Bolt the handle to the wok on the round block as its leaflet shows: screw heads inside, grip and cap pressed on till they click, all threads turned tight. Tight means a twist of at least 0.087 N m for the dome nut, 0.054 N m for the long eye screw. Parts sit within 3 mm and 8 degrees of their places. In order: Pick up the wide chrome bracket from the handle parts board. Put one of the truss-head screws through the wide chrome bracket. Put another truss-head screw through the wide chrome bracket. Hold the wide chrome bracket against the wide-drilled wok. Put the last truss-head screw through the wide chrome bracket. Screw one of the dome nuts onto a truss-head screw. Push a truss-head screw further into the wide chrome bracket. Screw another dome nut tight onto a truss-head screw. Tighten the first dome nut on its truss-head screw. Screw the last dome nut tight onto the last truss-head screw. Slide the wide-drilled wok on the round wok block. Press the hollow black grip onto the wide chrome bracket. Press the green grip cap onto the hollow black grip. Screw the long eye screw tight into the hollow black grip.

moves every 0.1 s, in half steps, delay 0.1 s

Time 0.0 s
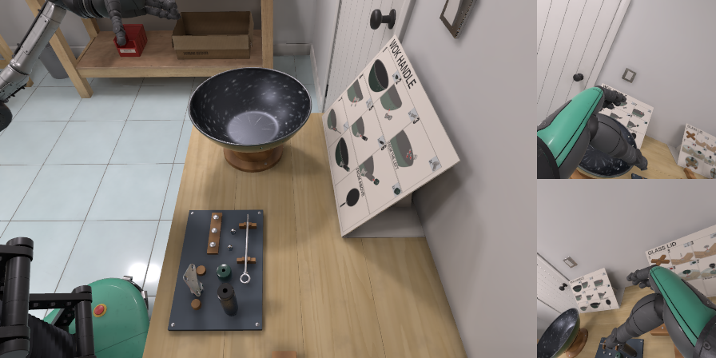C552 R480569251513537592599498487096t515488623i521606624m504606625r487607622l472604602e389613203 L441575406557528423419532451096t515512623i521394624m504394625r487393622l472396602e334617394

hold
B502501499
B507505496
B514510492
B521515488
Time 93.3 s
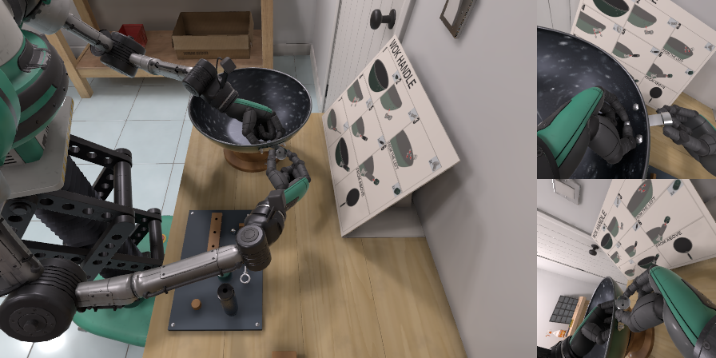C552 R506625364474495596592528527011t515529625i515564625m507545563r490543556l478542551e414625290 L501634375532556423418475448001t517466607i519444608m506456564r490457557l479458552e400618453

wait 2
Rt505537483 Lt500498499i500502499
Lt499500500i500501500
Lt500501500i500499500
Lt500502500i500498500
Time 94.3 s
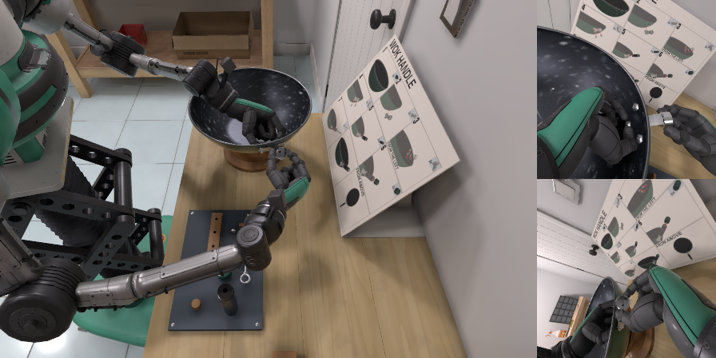C552 R506624364474495596592528527011t515529624i515564625m507545563r490543556l478542551e414625290 L501634376532556423418475448006t518469607i518441608m506456564r490457557l479458552e400618453

Lm500500506r500503504l501502503
Lm500500504r500501503l501501503
Lm500501503l500500502
Lm500500502r500500502l500500502
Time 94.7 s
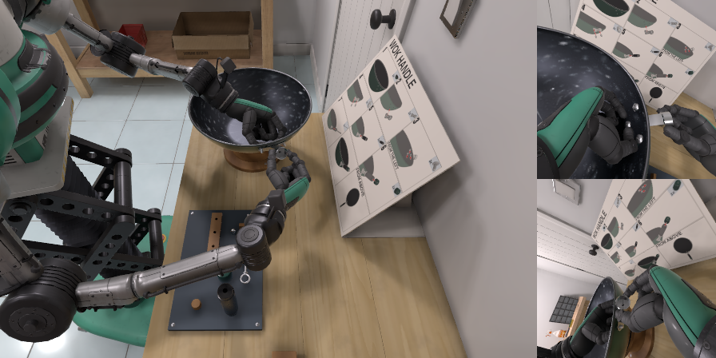C552 R506624364474495596592528527011t515529624i515564625m507545563r490543556l478542551e414625290 L501634376532556423418475448009t517470607i518437608m506456571r491460562l479461555e400618453

Lm500500502r500500502l500500502
Lm500500502
Lr500500502l500500502
L497496504
L494492510
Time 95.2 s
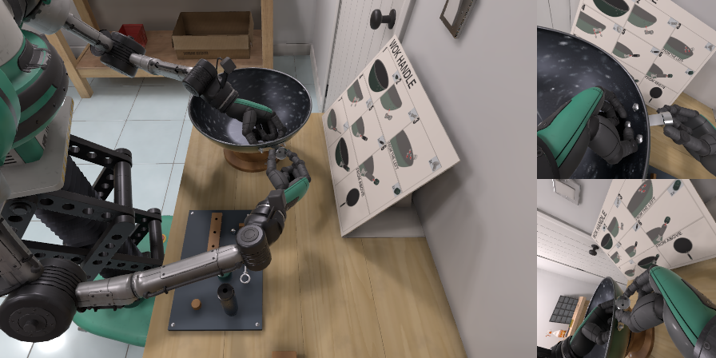C552 R506624364474495596592528527011t515529624i515564625m507545563r490543556l478542551e414625290 L501634376532556423418475448008t517470607i518437608m506457574r491460565l479461558e400618453

L491484518504504498500r499499501l500500501
L492474524506510495500
L492466521512516492500
L496466515519522489500
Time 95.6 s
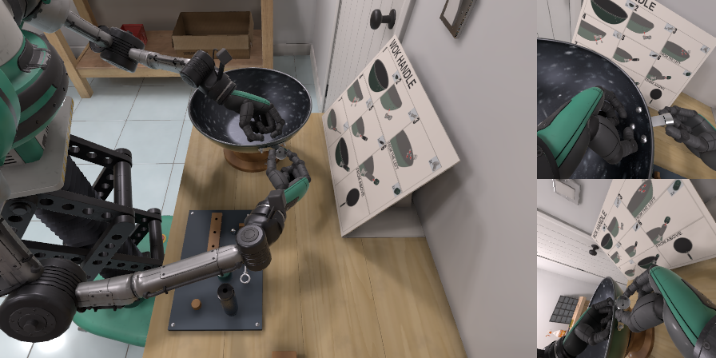C552 R506624364474495596592528527011t515529624i515564625m507545563r490543556l478542551e414625290 L499629380529558424414480452008t517470607i518437608m506457574r490460566l479461560e399616458

L497468508523526487500
L500468504523528487500
L499470503523530487500
L499474498523530487500
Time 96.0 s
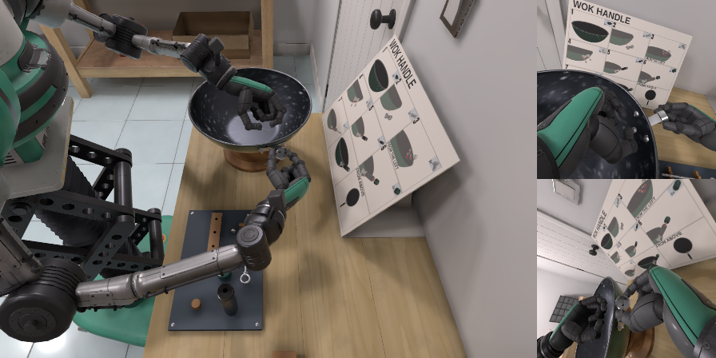C552 R506624364474495596592528527011t515529624i515564625m507545563r490543556l478542551e414625290 L498623381520568429405495468008t517470607i518437608m506457574r490460566l479461560e403609464

L499480494523528487500
L499484489523528487500
L500486487523528487500
L501488484523528487500e526468508
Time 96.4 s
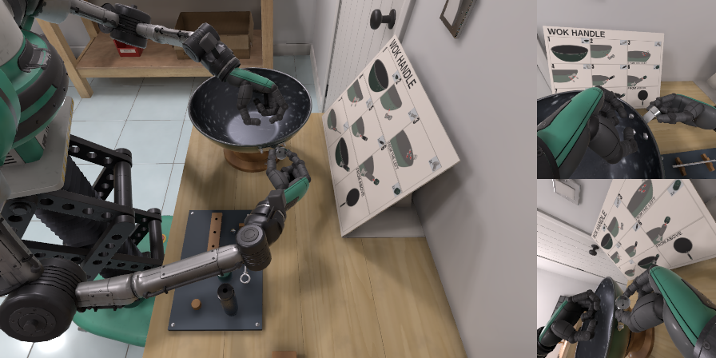C552 R506624364474495596592528527011t515529624i515564625m507545563r490543556l478542551e414625290 L498620380514577438401508488008t517470607i518437608m506457574r490460566l479461560e407604466

L500490482523528489500
L499490485523528489500
L498490483523528487500
L500490482523528487500
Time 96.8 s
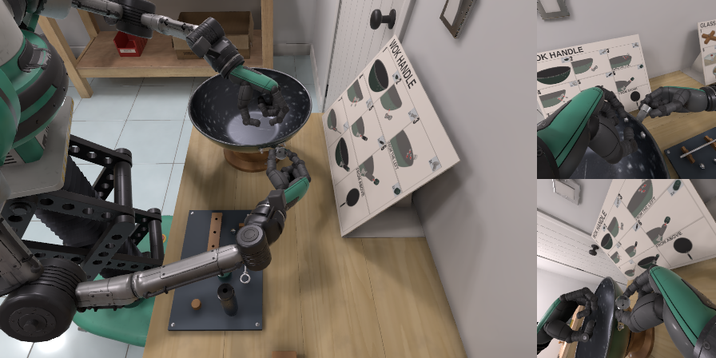C552 R506624364474495596592528527011t515529624i515564625m507545563r490543556l478542551e414625290 L498618377510586449402517510008t517470607i518437608m506457574r490460566l479461560e412598467

L500490482523528487500
L498490483523528487500
L498490483523528487500
L498490483523528487500
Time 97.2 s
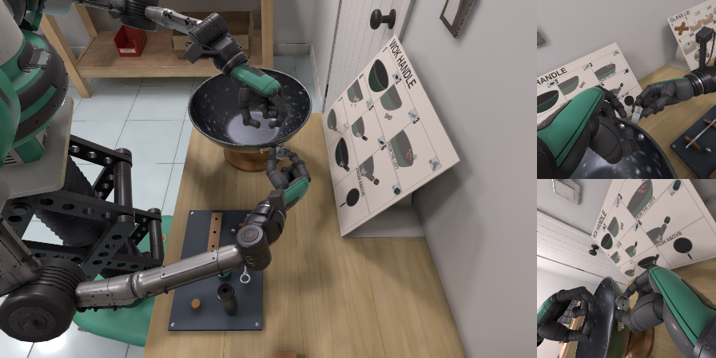C552 R506625364474495596592528527011t515529624i515564625m507545563r490543556l478542551e414625290 L498617374509591460407523530008t517470607i518437608m506457574r490460566l479461560e416594466

L498490481523528487500
L498492483523528487500
L498492483521528488500
L498490481521528488500
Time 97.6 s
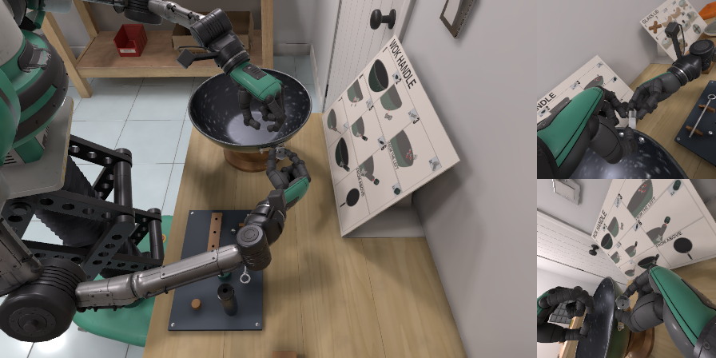C552 R506624364474495596592528527011t515529624i515564625m507545563r490543556l478542551e414625290 L498616371511596473418524552008t517470607i518437608m506457574r490460566l479461560e420589464

L498492483521524488500
L498492487515520490500e516476492
L498496492511512495500
hold
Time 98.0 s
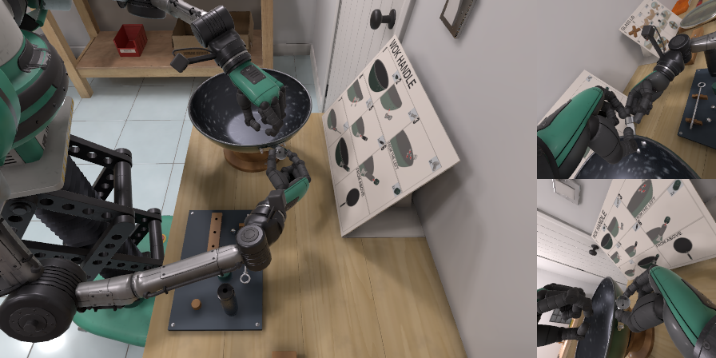C552 R506625364474495596592528527011t515529624i515564625m507545563r490543556l478542551e414625290 L498614368515597484430522568008t517470607i518437608m506457574r490460566l479461560e424584462

hold
hold
Lt500500501i500498502
Lt501507509i498490511
Lt501520517i497475517
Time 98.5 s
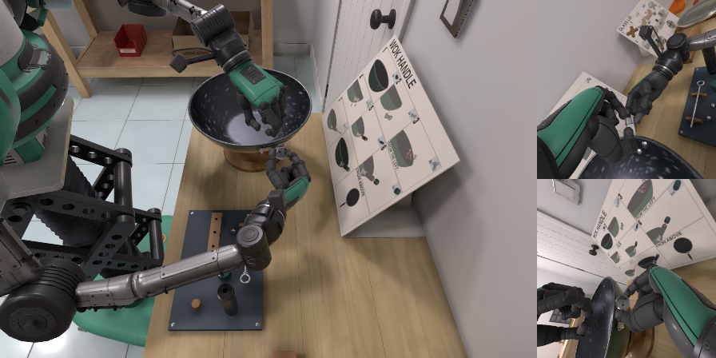C552 R506624364474495596592528527011t515529624i515564625m507545563r490543556l478542551e414625290 L498614368516598485430522568011t518471609i517434612m506457574r490460566l479461560e425583462

Lt501534515i498466513
Lt498532508i500472505
Lt498522501
Lt497510499i500493499
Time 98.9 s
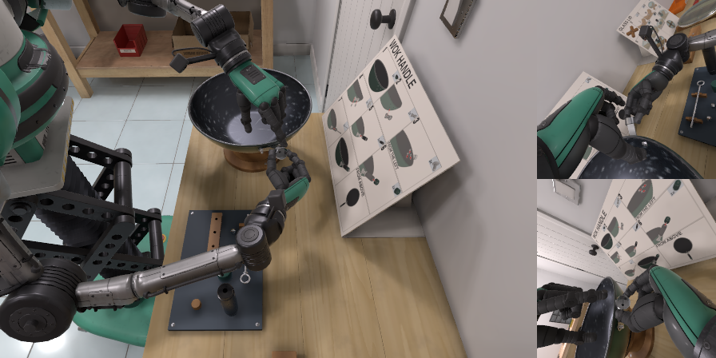C552 R506624364474495596592528527011t515529624i515564625m507545563r490543556l478542551e414625290 L498614368515598485430522568066t517508624i515398625m506457574r490460566l479461560e425583462

Lt498504499
hold
L500502500t499493501i500506501
L500506500t500490501i500509501
L502512499t500494502i500506502m500500499r500500499l500500499
L504516498t500499500i500496499m500499500r501500500l501500500
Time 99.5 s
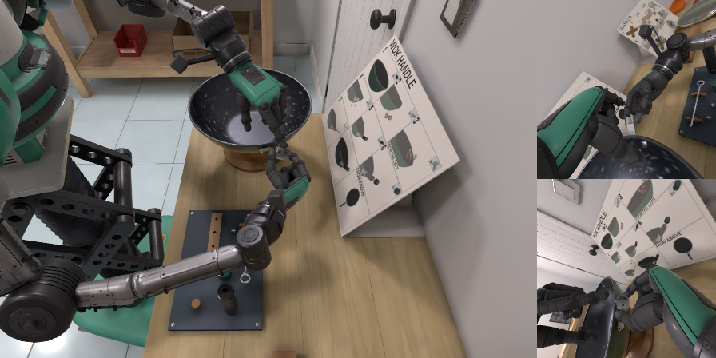C552 R506624364474495596592528527011t515529624i515564625m507545563r490543556l478542551e414625290 L498615368515598485430522568060t515505624i515404627m506457574r490460566l479461560e425583462

Rt506537483 L505526497t500497499i500496498
L506536495499502498500t500498499m500500501r500500501
L506538495t500497499
L505528496t500499500
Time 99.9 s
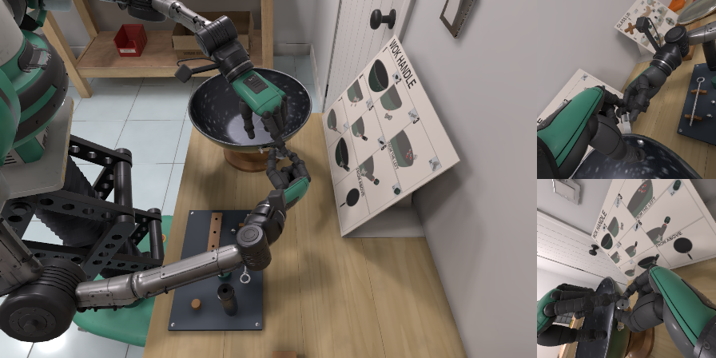C552 R506625364474495596592528527011t516529625i515564625m507545563r490543556l478542551e414625290 L499621367516597484431522569055t515501624i515406627m506456574r490460566l479461560e424586460

L501520497i500496498
L502512499t500498500i500493498
L502506499t500493501i500497500m500500498r500500498l500500499
L500502500t499500500i500496498m499500500r500500499l499500500
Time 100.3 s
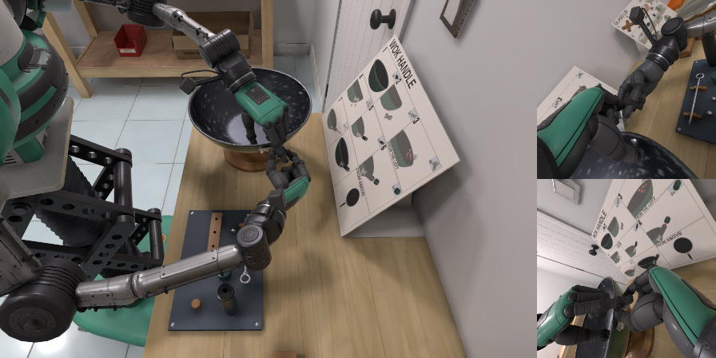C552 R506625364474495596592528527011t516529625i515564625m507545563r490543556l478542551e414625290 L500625367516597484431523569053t515499624i515406627m506457575r490460566l479461560e424588459

Lt500502500
Li500500499m500500501r500500501l500500501
Lt501500500i499500500l501500500
Lt500498500i500502500
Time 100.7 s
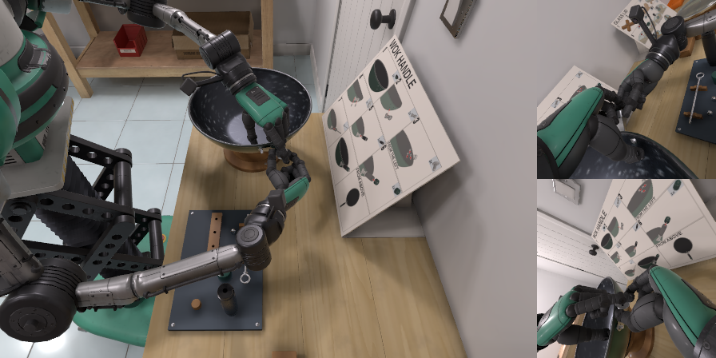C552 R506625364474495596592528527011t516529625i515564625m507545563r490543556l478542551e414625290 L500625367516597484431523569054t515499624i515404626m506457574r490460566l479461560e424588459

Lt500495500i500504500
hold
Lt500496500i500504500
Lt500496500i500504500
Lt500496500i500504500
Lt500496500i500504500
Lt500501500i500504500
Li500504500
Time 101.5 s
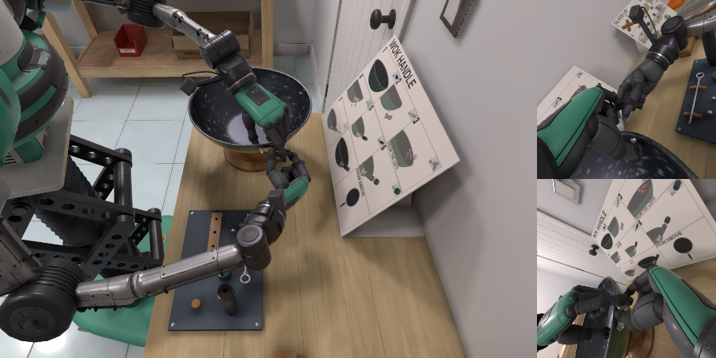C552 R506625364474495596592528527011t516529625i515564625m507545563r490543556l478542551e414625290 L500625367516597484431522569044t515493624i515412626m506457574r490460566l479461560e424588459

Li500504500
Lt500495500m500500499
Lt500492500i500506500m500500498r500500498l500500498
Rt504537483 Lm500500497r500500497
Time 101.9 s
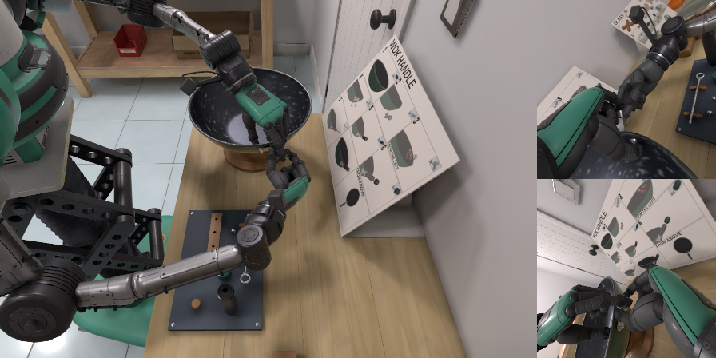C552 R506625364474495596592528527011t516529625i515564625m507545563r490543556l478542551e414625290 L500625367516597484431523569043t515494624i515415625m506456574r490460566l479461560e424588459

Lt501492500i501507500m500500497r500500497l500500497
Lt501492500i501507500m500500497r500500497l500499498
Lt501491500r500499498l500499498
Lt501490499i501508499m500500498r500499498
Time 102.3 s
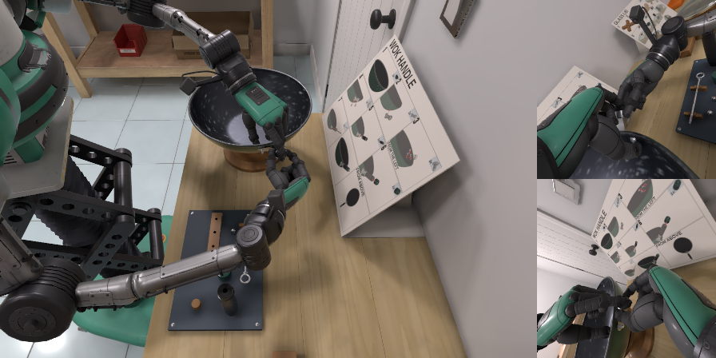C552 R506625364474495596592528527011t516529624i515564625m507545563r490543556l478542551e414625290 L500625367516597484431523569039t515491624i515418626m506456571r490460563l479461557e424588459

Lt501489499i501509499m500500498r500499498l500500498
Lt501487499i501510499m500500498l500500498
Lt501485499i501512499m500500498r500499498
Lt501484499i501513499m500499498r500499498l500499499
Lt501483498i501514498m500499498l500499499
